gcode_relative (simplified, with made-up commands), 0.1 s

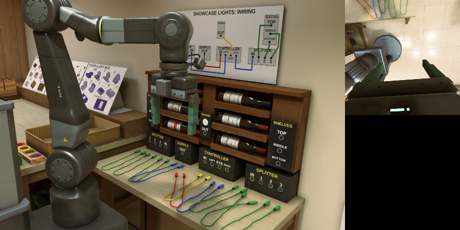R 171 -309 1199, 0 0 -100, 0 -100 0, 110. Base. Camera -347 -797 1414, 70 66 -26, 69 -72 1

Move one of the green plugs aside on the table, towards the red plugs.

G91 G1 X0.1 Y0.1 Z-11.0
